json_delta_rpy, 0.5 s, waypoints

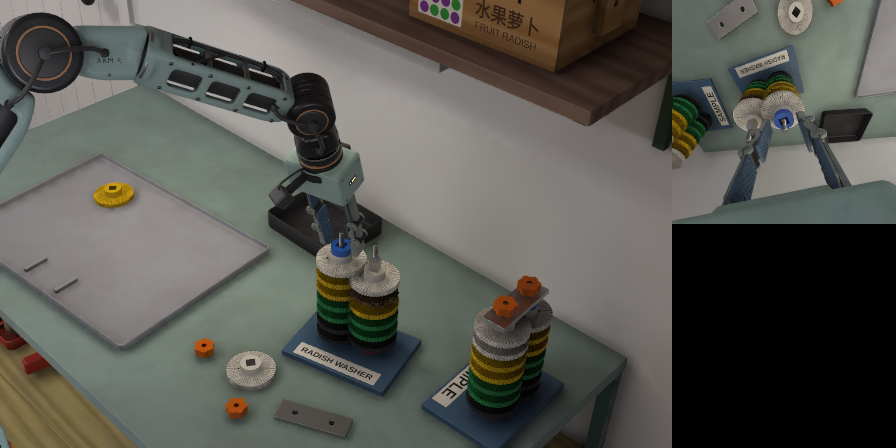R 673 -109 221, 28 5 -96, -21 98 -1, 45. Base. Camera -165 -939 1116, 57 57 -59, 71 -70 0

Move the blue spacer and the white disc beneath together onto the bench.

{"arm": {"position": {"x": -0.2, "y": -0.4, "z": -16.5}, "rotation": {"roll": 0.0, "pitch": -0.1, "yaw": 0.0}}, "base": {"forward": 0.0, "left": -0.1, "turn_left": 0.0}}
